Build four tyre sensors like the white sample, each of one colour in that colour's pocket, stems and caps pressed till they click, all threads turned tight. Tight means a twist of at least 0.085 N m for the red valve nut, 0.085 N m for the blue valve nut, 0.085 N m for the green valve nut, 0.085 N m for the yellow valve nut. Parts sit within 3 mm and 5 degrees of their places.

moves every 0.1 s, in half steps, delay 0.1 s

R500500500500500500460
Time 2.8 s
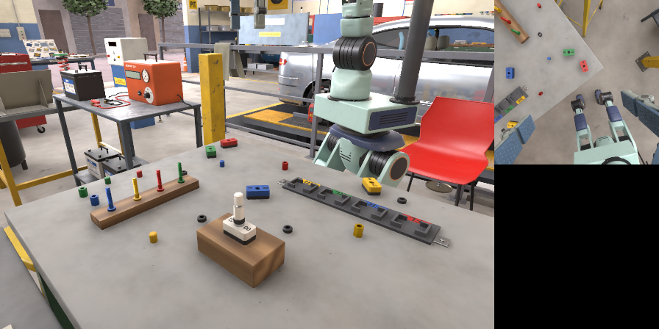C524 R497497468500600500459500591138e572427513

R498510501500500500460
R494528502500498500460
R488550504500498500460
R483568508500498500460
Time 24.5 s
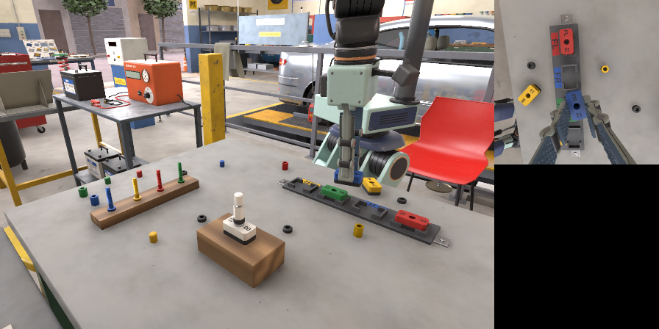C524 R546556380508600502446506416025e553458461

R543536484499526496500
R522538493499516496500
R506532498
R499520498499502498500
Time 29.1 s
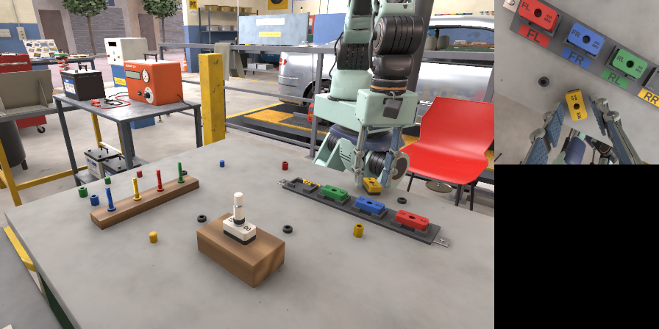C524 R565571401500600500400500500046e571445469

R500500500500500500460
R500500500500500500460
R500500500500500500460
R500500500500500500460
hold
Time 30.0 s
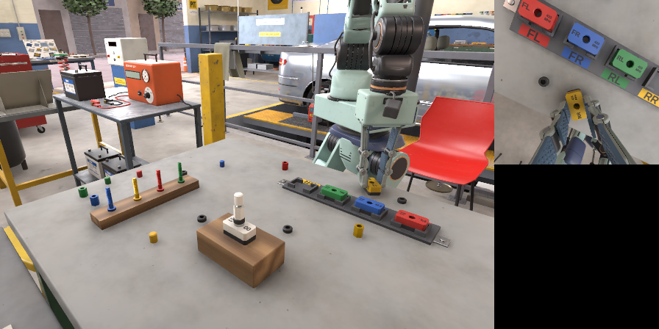C524 R565571401500600500400500500025e571445469

R500474500
R490462500501514502500
R474458499501538502500
R462462499504564502500
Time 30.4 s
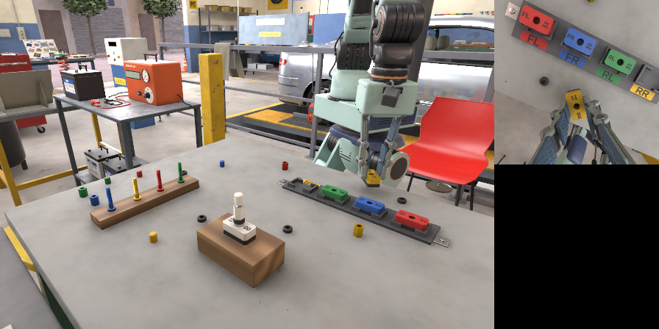C524 R563565402499600500400499508025e572443471

R451470502506586501500
R447480503506596501500
R441484502506600501500
R441488502506600501500
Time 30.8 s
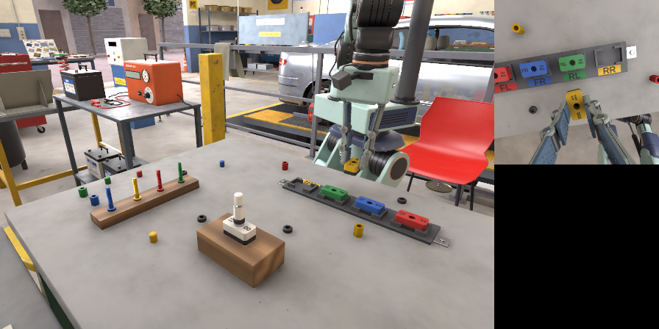C524 R554559402499600504420497560025e573443471

R441492502506600501500
R441494502504602499500
R443496501503602498500
R443502501503600498500e490518480
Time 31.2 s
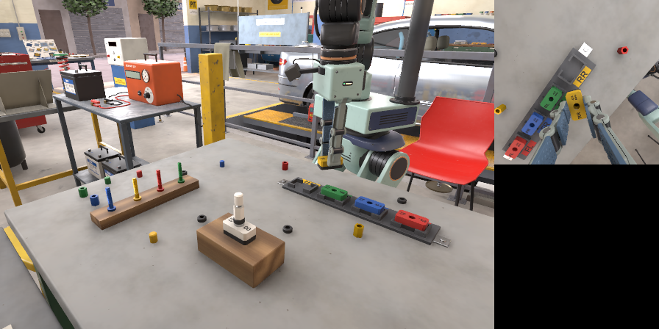C524 R539557402505600506494494600025e571446468

R443510501502600496500
R453522501502586496500
R466532501500562497500
R483534501500536500500
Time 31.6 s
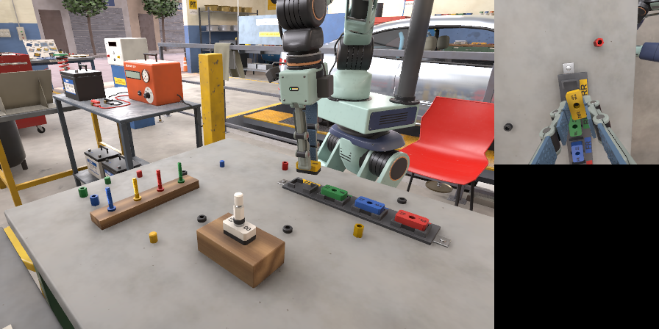C524 R529559402511599503553491584025e567450464

R496528501500516500500
R500516500
R500506500
hold
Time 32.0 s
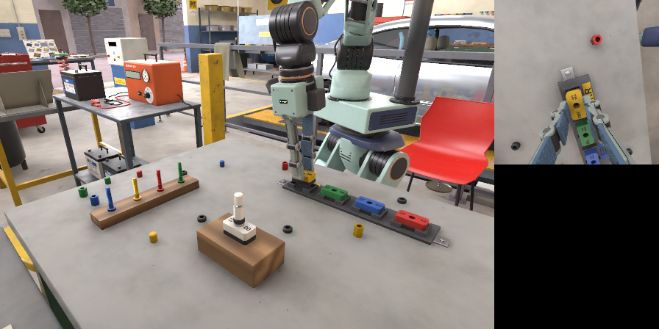C524 R527565402512599501567491574025e566452462

hold
R500502500
R500504500
R500506500
R500508500
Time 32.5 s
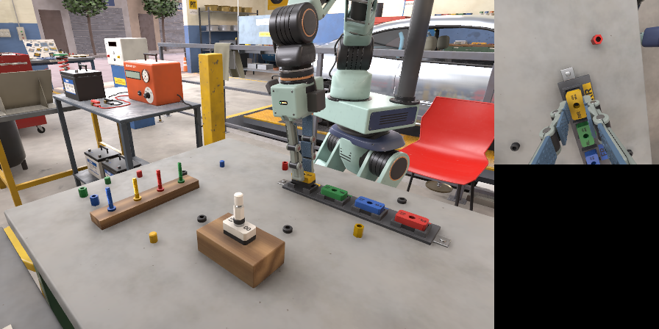C524 R527566402512599501567491574025e566453461

R497506500
R496502501500500503500
R497504500499500508500
R501504502498500514500
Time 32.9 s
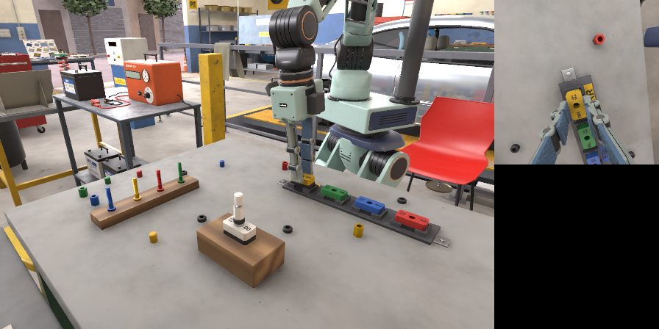C524 R527567402512599501567492574025e566453461

R503506500501500517500
R503506500499500516500
R503508500500500510500
R501508502
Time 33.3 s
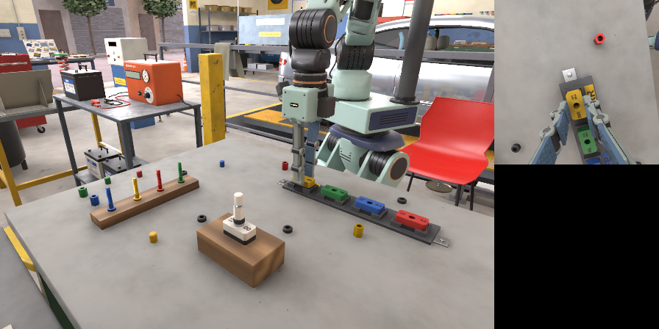C524 R527568402500600500567500574025e572451461

R500508500
hold
hold
R500504500500500500513
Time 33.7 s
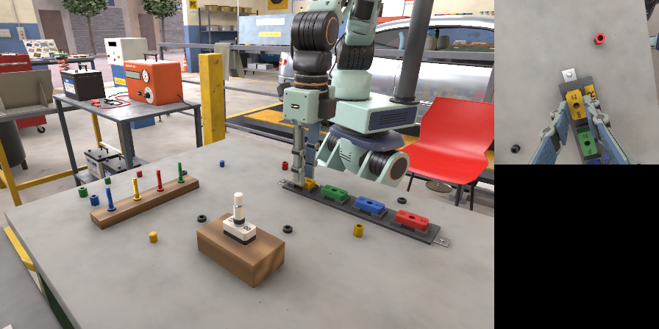C524 R528569402499600500568500574025e572451461

hold
hold
hold
R500490500
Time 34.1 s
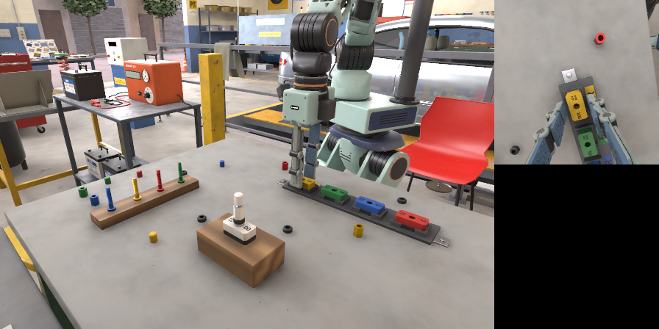C524 R528569402499600500568500574038e572451461

R500472500
R490454507500494500500
R476444521502484499500
R454446535502476499500
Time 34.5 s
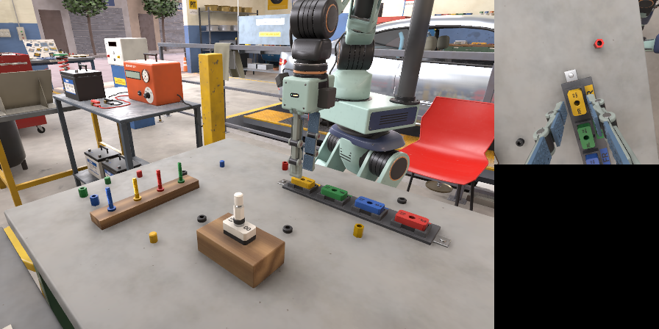C524 R526562404499600500565501576038e572449464

R436456549500472500500
R425470560500470500500
R420480563500470500500
R417488563502470499500
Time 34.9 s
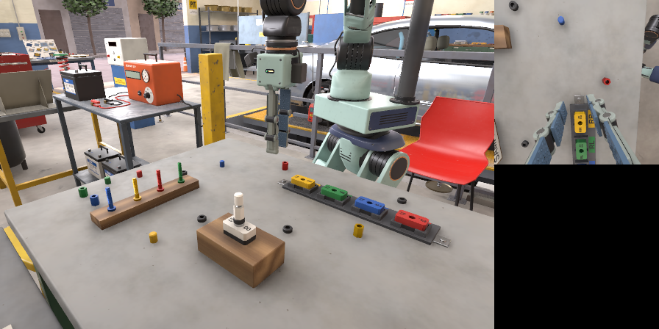C524 R514554413499600500550500587038e567444471

R420494563502470499500
R417498563500470500500
R417496563501470502500
R417496566501470502500
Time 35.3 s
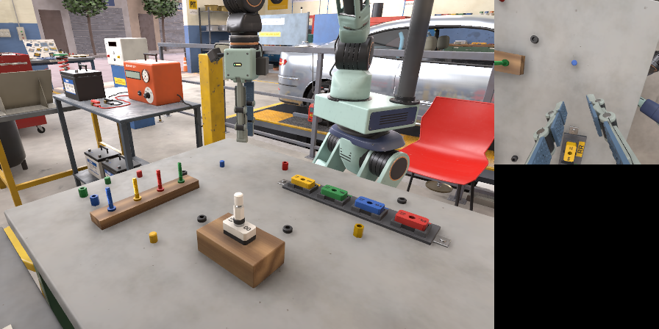C524 R496552427500600500529500596038e557443477

R419498565500470500500
R419496565500470500500
R417496563501470502500
R419496562501470502500
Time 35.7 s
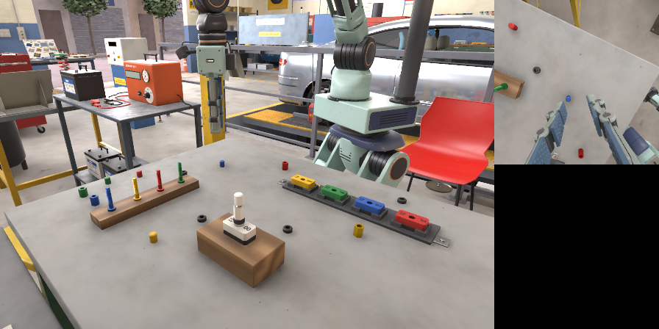C524 R478551441500600500506500600038e547445481

R422496562500470500500
R425498560500470500500
R432498552500470500500
R443498544501472502500
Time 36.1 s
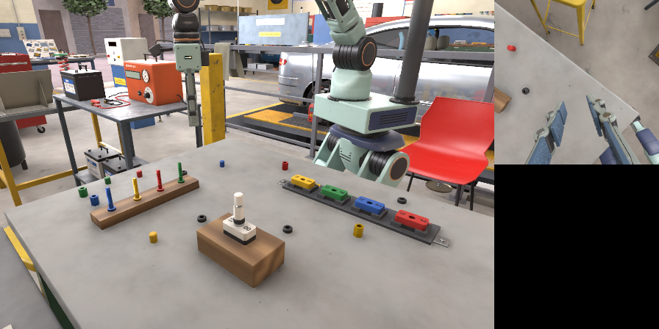C524 R459550456500600501480499598038e536450486

R454498535500476503500e474516509
R463498528498480501500
R473498521500482500500
R484500512500488500500
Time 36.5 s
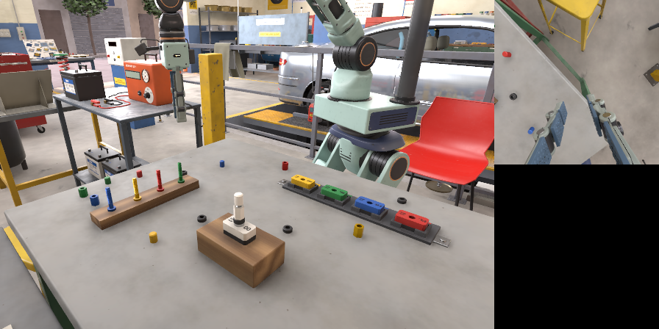C524 R450550463500600500464500593038e529454489

R494500505
hold
R500500500501500502500
hold
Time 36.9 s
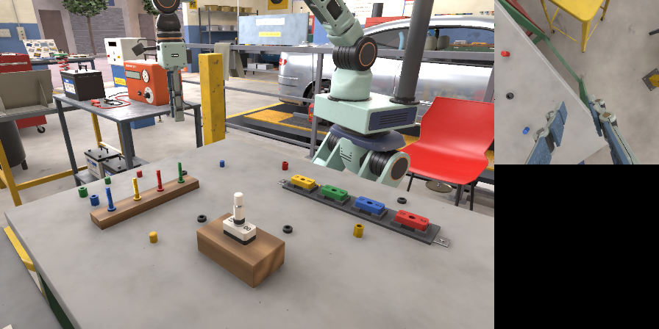C524 R448550465500600500459500591038e528455490

hold
B503500504
B510499515
B520498531
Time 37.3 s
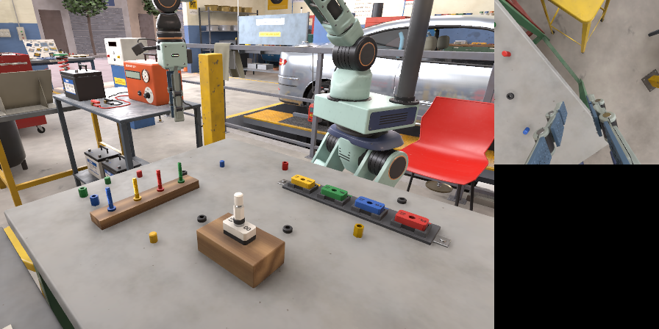C524 R448550464499600501459499591038e528454490

B531498547
B539498558
B543498565
R500500500 B545498569
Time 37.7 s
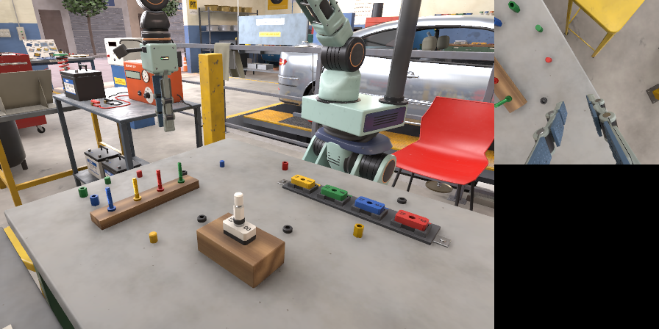C524 R446550441499600501448499585038e522454477

B544498567
B540498560
B533498550
B523499536
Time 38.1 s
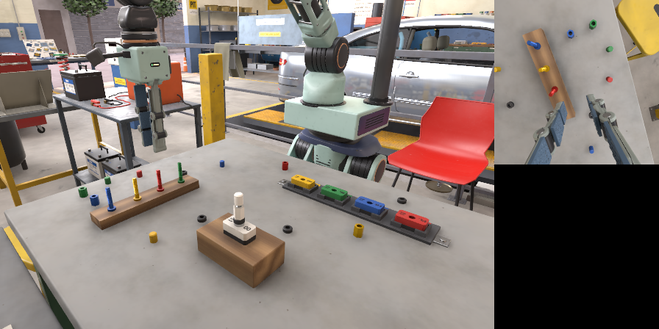C524 R448550402499600501430499572038e515455456

B513499520
hold
hold
hold
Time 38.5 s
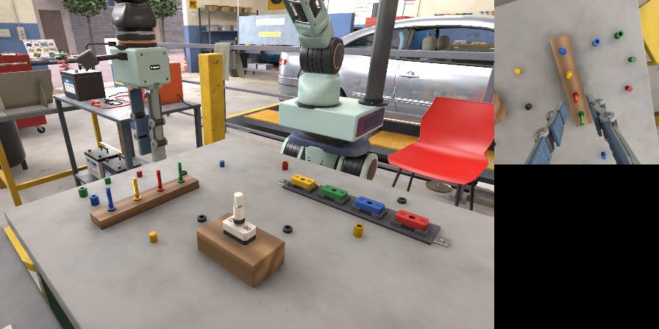C524 R451550393499600501427499568038e514455448

hold
hold
hold
R506514501
R510532500
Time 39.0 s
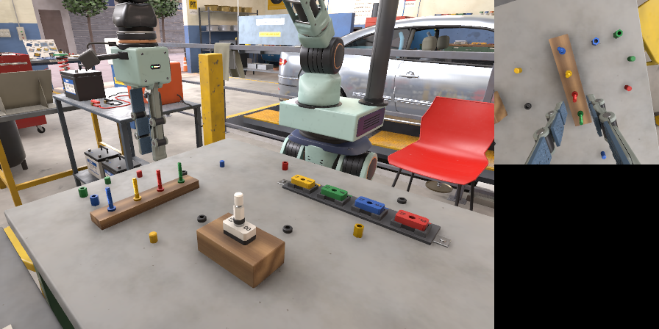C524 R451550394499600501427499568038e514454449

R509548498
R503556498500498500500
R501554502
R498544501
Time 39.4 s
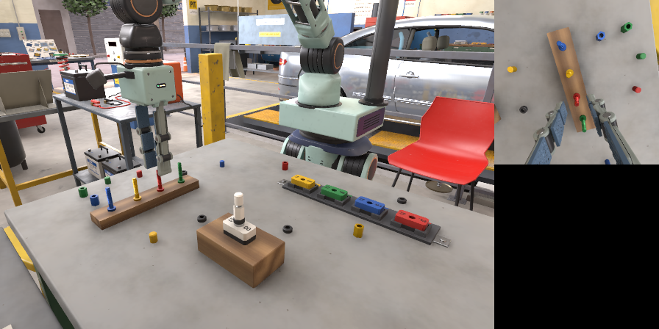C524 R452559393499600501426499567038e513457447

R500534500
R500524500
R500512500
hold
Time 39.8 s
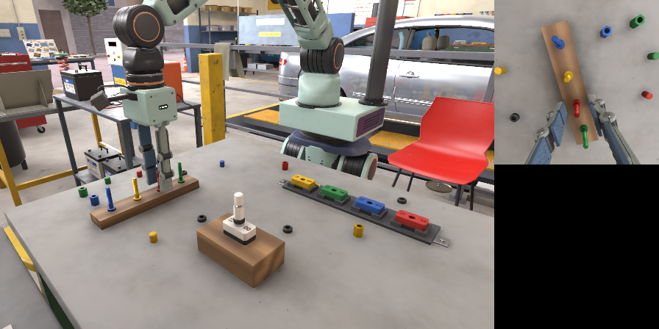C524 R452567393499600501426499567038e512459445

hold
hold
R500500500500500500462
hold
hold
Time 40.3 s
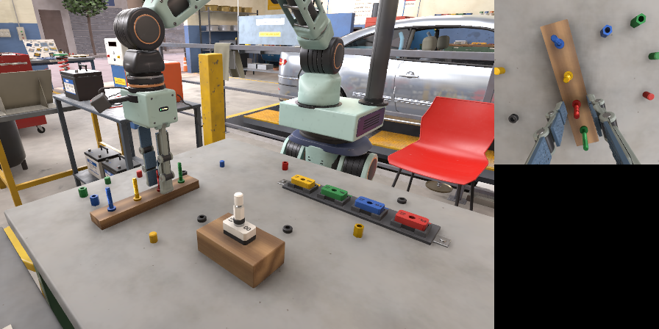C524 R452568393499600501426499567036e512459445

hold
hold
hold
hold
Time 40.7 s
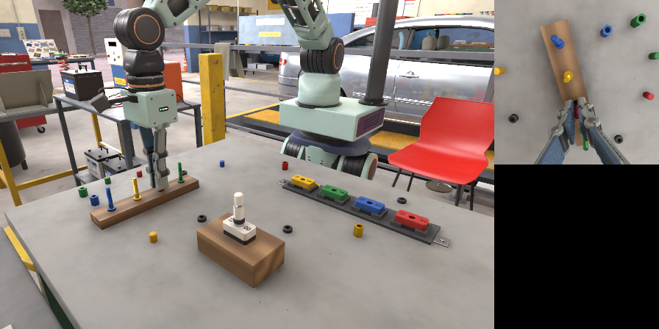C524 R452568393499600501426499567007e512459445

hold
R500488500
R500470500
R507450500
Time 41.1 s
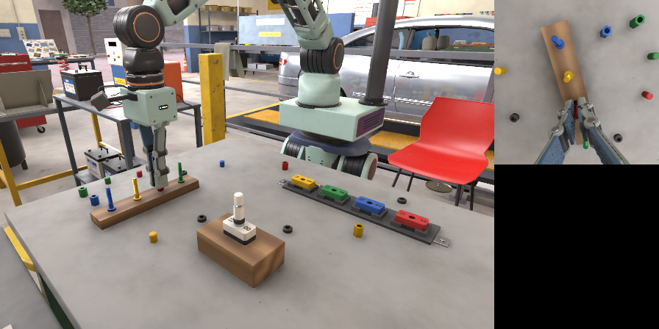C524 R452566393499600501426499567006e512459445

R519430495
R543430490
R572444483
R595462476
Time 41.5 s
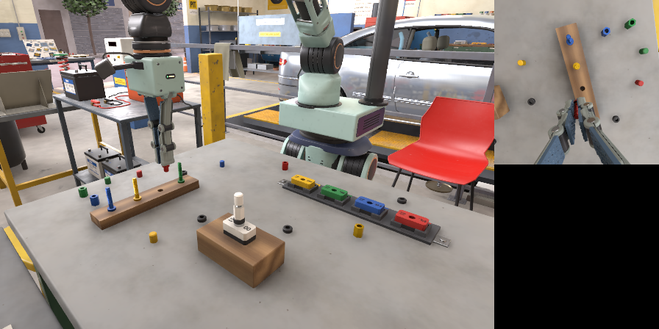C524 R459552392499600500426499567006e517453448

R603478474
R603490474
R606496474
R606498474
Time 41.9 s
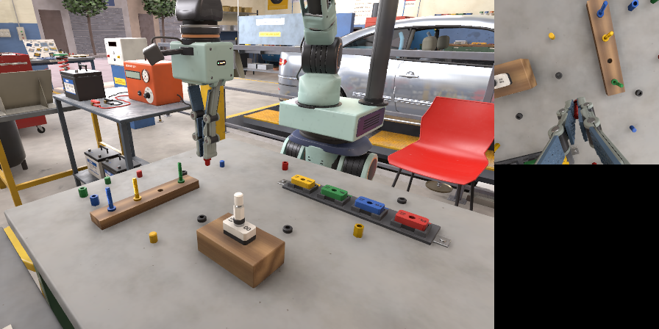C524 R478548387499600500426499567006e529445451

R608498473
R606498474
R606498474
R606498474
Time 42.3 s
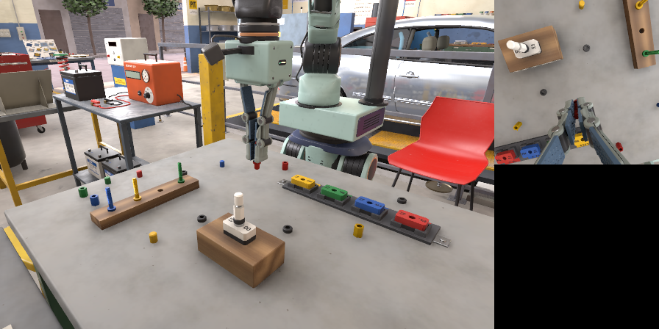C524 R505547380499600501426499567006e539442452

R605498473
R605498473
R608500473
R606500474499500498500
